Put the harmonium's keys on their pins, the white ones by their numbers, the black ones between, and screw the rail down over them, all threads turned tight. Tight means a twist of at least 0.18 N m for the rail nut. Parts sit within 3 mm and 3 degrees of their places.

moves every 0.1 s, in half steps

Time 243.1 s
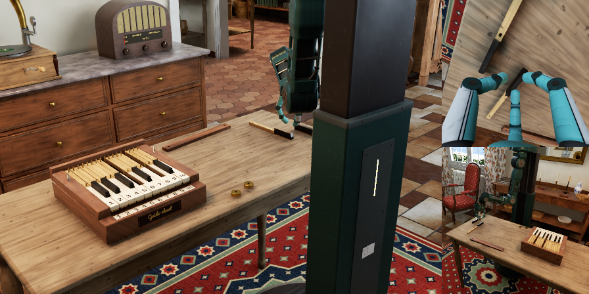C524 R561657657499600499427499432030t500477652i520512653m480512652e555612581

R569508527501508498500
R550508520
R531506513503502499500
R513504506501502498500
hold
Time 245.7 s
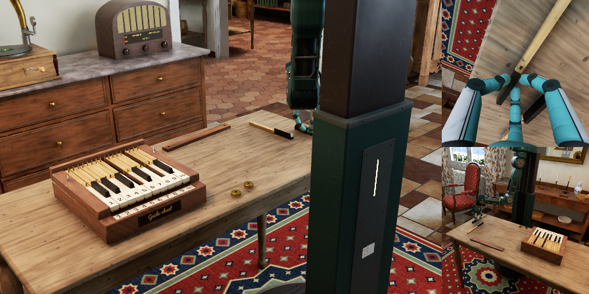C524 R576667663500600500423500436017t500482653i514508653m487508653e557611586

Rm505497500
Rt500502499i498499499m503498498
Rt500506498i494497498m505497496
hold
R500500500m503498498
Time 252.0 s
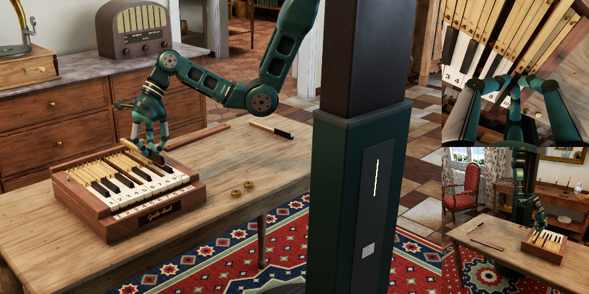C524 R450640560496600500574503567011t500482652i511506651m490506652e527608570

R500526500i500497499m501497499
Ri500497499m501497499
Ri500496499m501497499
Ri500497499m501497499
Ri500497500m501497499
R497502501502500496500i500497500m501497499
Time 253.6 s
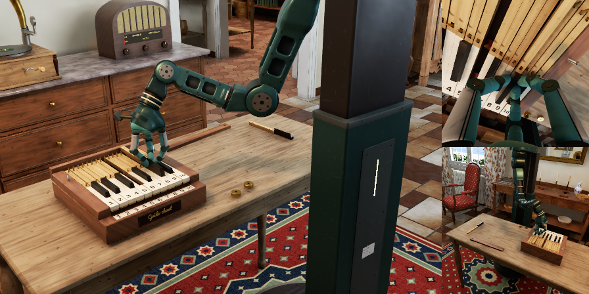C524 R449647559499600500575500566011t500482652i511506651m490506652e526608569

Ri500497500m501497499
Rt500504498i500497499m501497499
Rt500501500i500499500m500499500
Rt500499500i501500500m499500500
Rt500499500i501501500m499501500
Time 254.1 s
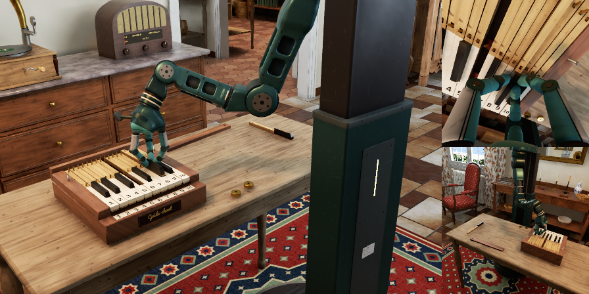C524 R449647559499600500575500566013t500480653i511507652m490506652e526608569

Rt500499500i502501500m498501500
Rt500498500i503502500m497502500
Rt500495499i506504500m493504500
Rt500496499i506504500m492505500
Rt500499500i505503501
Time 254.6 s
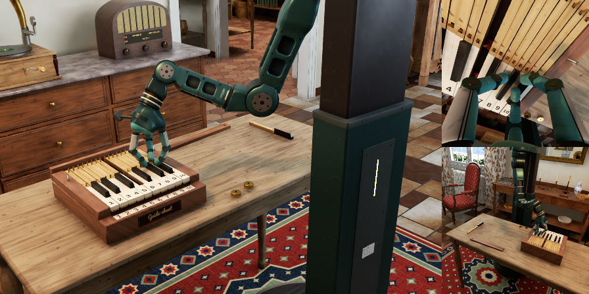C524 R449647559499600500575500566025t500476652i517510652m484509652e526608569

Ri503502501
hold
hold
R500500500
R500498500
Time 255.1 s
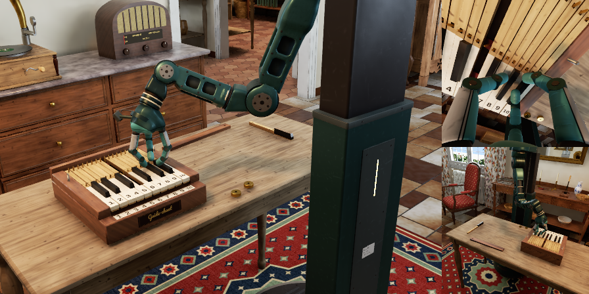C524 R449646559499600500575500566029t500477652i520511652m481511652e526608569

R500496500
R500490500
R503482504
R515478520501502498500
R529478541501506498500
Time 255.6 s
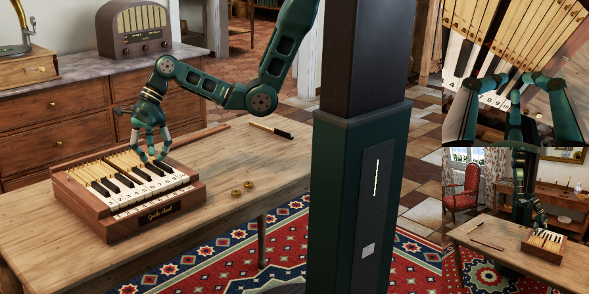C524 R450642561499600501575500566029t500477652i520511652m481511652e526608570

R550484566498512499500
R565492587498516499500
R574502596498518499500
R577508597499520497500
R577512597501520498500
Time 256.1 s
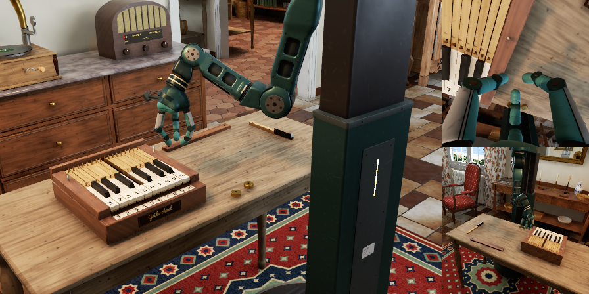C524 R465640580499600499583501556029t500477652i520511652m480511652e539611574

R576514595501522498500
R577518593502524496500
R578520591502526496500
R578522591503526499500
R579522589503528499500
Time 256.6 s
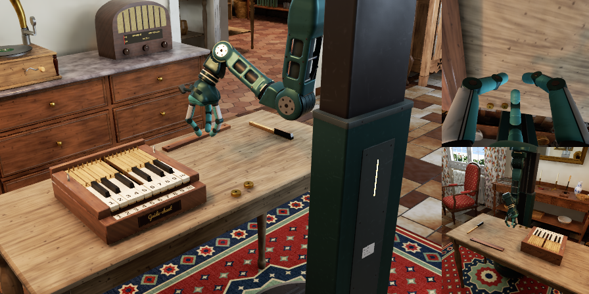C524 R486644604501600499593500537029t500477652i520511652m480511652e551613573

R580520588501528498500
R582520588501528498500
R583520587503530499500
R583522587504530497500
R583522585501530498500
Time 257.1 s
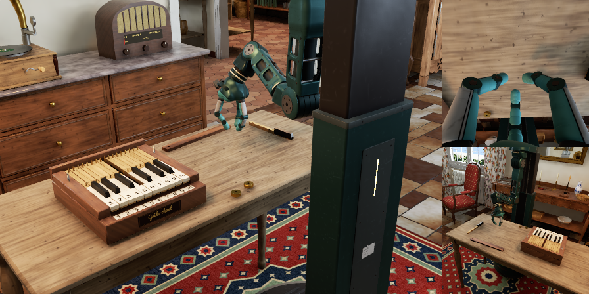C524 R511649629500600499600500508029t500477652i520511652m480511652e554613573

R585520586501530498500
R588520585503530499500
R588520585503528499500
R584520579501528498500
R580520574501526498500
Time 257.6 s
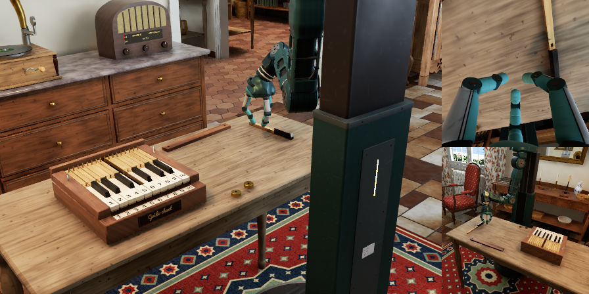C524 R532653648500600499599500485029t500477652i520511652m480511652e555612583

R568520562503522499500
R556518549503520499500
R542516538501514498500
R529514527501510498500
R515510514
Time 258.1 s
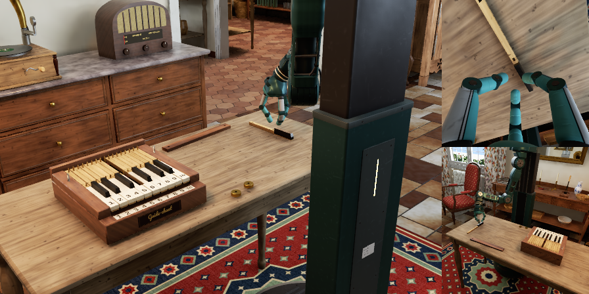C524 R548658662500600500594500467029t500477652i520511652m480511652e558610591

hold
hold
hold
R500518500500502500500
R502532501
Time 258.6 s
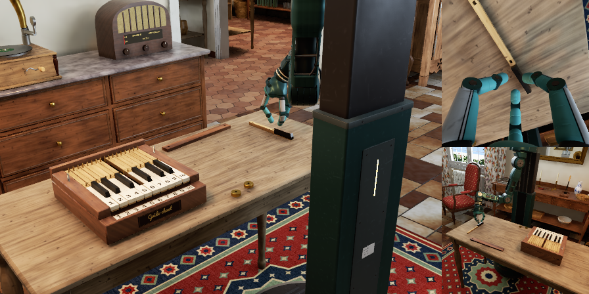C524 R548659662500600500594500466029t500477652i520511652m480511652e558610591

R502538501
R500534500
R500528500
R500520500
R500512500
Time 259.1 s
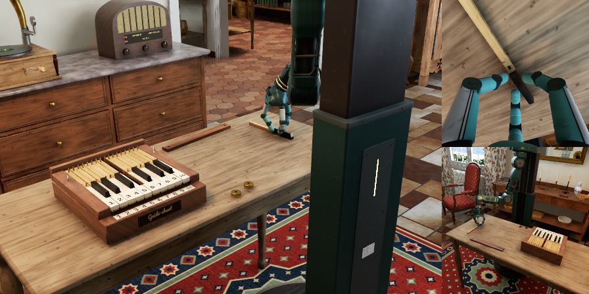C524 R549667662500600500594500465029t500477652i520511652m480511652e558610591

hold
hold
hold
Rt500505500i496498500m504498500
hold
Rt500505500i496497500m504498500
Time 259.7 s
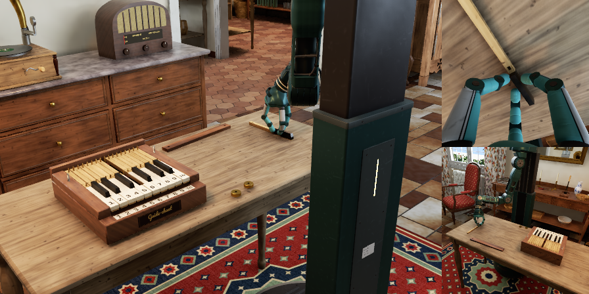C524 R549667662500600500594500465022t500481652i517510653m483510652e558610591

Rt500505500i495497500m504498500
Rt500505500m504498500
Rt500505500i499500500m504498500
Rt500506500m499500500
Rt500506500
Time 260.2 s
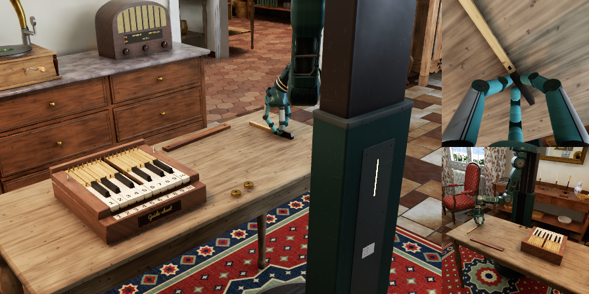C524 R549667662500600500594500465015t500487653i516509653m486508653e558610591

Rt500507499m499501500
Rt500507499
Rt500504498i495497498m502499499
Rt500505497i491495496m506496497
R500500500
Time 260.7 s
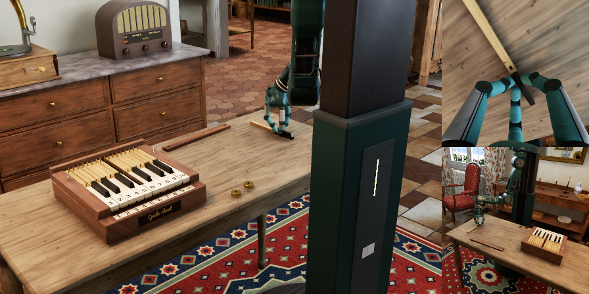C524 R549667662500600500594500465011t500491653i516509653m489507651e558610591

R500494500
R500486500t500504498i493496497m501500500
R500474500t500503498m499500500
R500464500
R500460500
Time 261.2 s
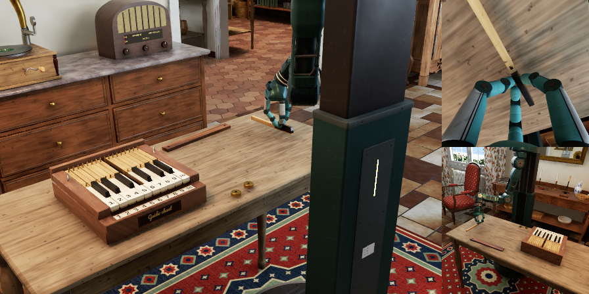C524 R549660662500600500594500465010t500491652i516509653m489506651e558610591

R500464500
R500470500
R500482500
hold
hold
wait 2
